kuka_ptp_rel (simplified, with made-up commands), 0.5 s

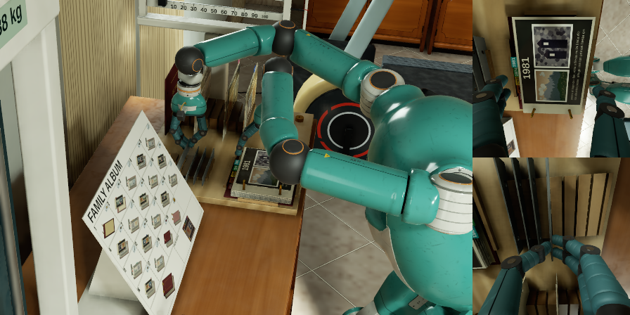R joints 104 80 -73 89 99 -90 51, 552 -339 66, -1 1 -100, 95 -30 -1, 0, tips 0 -7 145, 12 7 146, -12 7 147. L joints 121 4 -62 78 87 -98 80, 361 -220 100, 1 -8 -100, -94 33 -4, 126, tips 0 75 145, 12 -75 146, -12 -74 146. Torso joints 393. Base. Camera 691 1389 1104, -13 -84 -53, -99 12 5

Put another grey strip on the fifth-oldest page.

R: PTP_REL {A1 1.37, A2 1.57, A3 2.86, A4 -1.48, A5 10.48, A6 -6.05, A7 9.86}
L: PTP_REL {A1 -1.44, A2 8.38, A3 1.55, A4 15.89, A5 -5.96, A6 3.88, A7 -4.18}
L: GRIP(97.8)
L: SET_thumb({thumb_x 0.0, thumb_y -10.3, thumb_z 0.1})
L: SET_index({index_x 0.0, index_y 20.3, index_z -0.1})
L: SET_middle({middle_x 0.0, middle_y 19.8, middle_z 0.3})
